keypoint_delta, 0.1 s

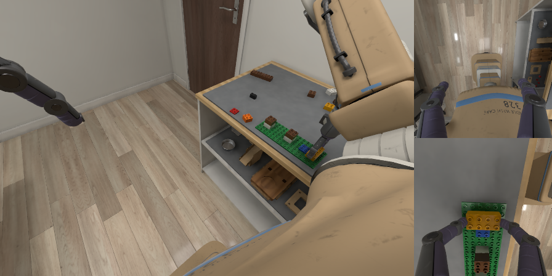R 378 467 363, 0 100 -1, -78 0 -62, 56, tips 0 -36 146, 0 37 146. L -199 113 88, 0 100 0, 79 0 62, 126, tips 0 75 146, 0 -74 147. Base. Head -38 48. Camera 512, 0 74 67, 100 0 0

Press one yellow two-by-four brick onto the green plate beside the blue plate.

R499502500489499491512499510t500537486i500448476 L500500500 B500500500
